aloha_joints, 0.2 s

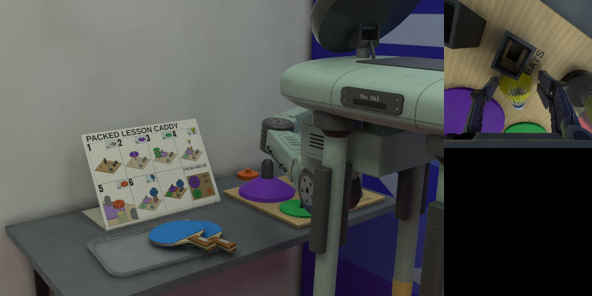R joints 18 96 92 54 84 94 -9, 697 -470 53, -1 2 -100, -89 -46 0, 75. Torso joints 606. Base. Camera -532 885 643, 77 -59 -26, -61 -80 0
[0.315, 1.675, 1.600, 0.944, 1.468, 1.634, -0.164, 0.62, 0.606, 0.000, 0.000, 0.000]

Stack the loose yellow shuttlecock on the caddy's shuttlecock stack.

[0.316, 1.675, 1.600, 0.944, 1.468, 1.634, -0.167, 0.47, 0.606, 0.000, 0.000, 0.000]
